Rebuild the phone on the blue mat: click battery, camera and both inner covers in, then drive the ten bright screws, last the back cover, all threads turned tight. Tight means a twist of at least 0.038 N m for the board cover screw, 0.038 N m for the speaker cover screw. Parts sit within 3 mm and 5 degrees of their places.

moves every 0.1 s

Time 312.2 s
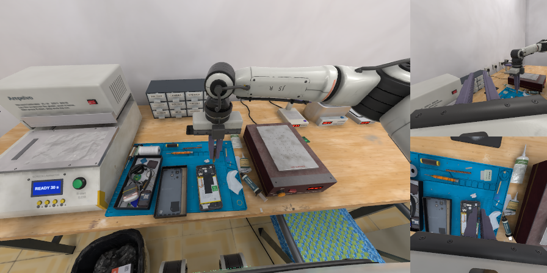C546 R509603322500600500599500516009e582533305 L410535300561499579579500439024e382514176 E495546

R501500500500442500500
R500500500500442500500
R501500501500441500500
R500500501500441500500
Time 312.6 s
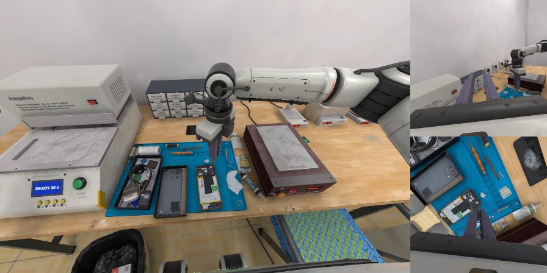C546 R509603322500600500549500587009e582534305 L410535300561499579579500439024e382514176 E495546

R500500501500442500500
R500500500500442500500
R500500500500442500500
R500500500500441500500e500500500
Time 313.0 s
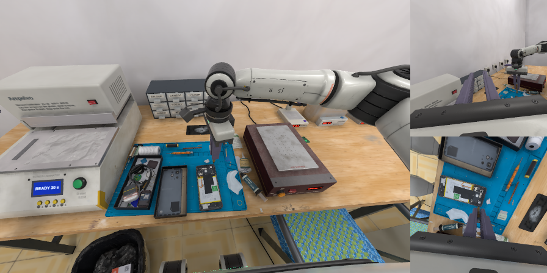C546 R509603322500600500464500593009e582535305 L410535300561499579579500439024e382515176 E495546

R500500500500441500500
R500500500500442500500
R500500500500442500500
R500500500500442500500
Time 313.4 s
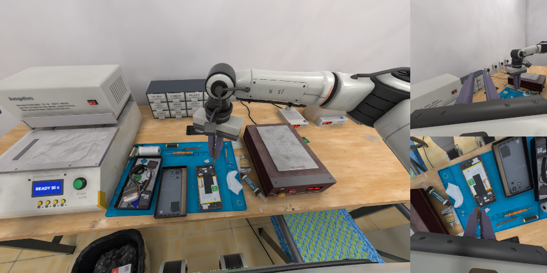C546 R509603322500600500409500541009e582536305 L410535300561499579579500439024e382515176 E495546

R499500500500441499500
R499500500500445500500
R500502500500466500500
R501503500500493500500
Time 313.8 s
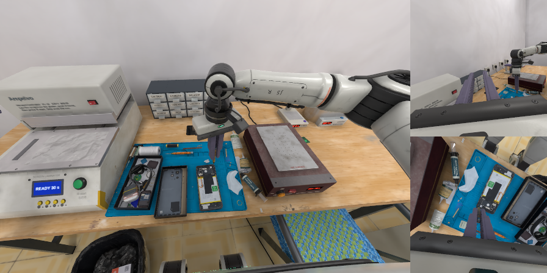C546 R509604322500600500409500459009e582537305 L410535300561499579579500439024e382515176 E495546

R500502499500523500500e499496500
R500502500500547500500
R501502500500557500500
R501502500500559500500
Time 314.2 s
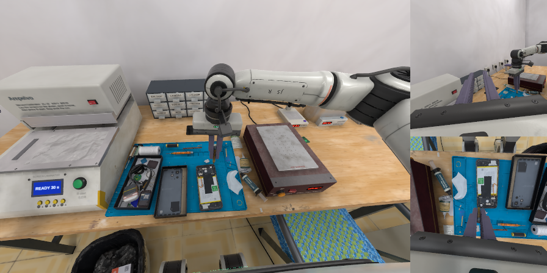C546 R509604322500600500401500514009e582536305 L410535300561499579579500439024e382514176 E495546

R501502500500559500500
R501502500500559500500
R501502500500559500500
R500502499500559500500
